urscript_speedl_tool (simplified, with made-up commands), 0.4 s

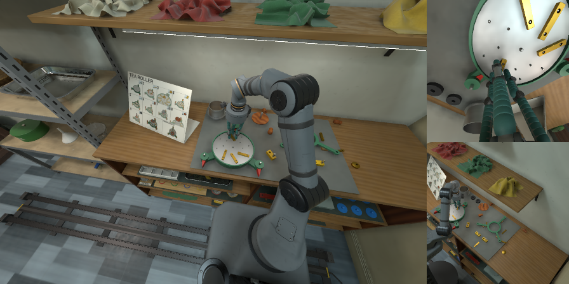R 108 618 500, 0 100 0, -8 0 -100, 27. Base. Camera 675, 0 81 59, 100 0 0

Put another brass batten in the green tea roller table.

speedl(in_tool([0.005, 0.002, -0.040, 0.00, 0.00, 0.00]), a=5)
rq_move(200)
set_base([0.000, 0.000, 0.000])
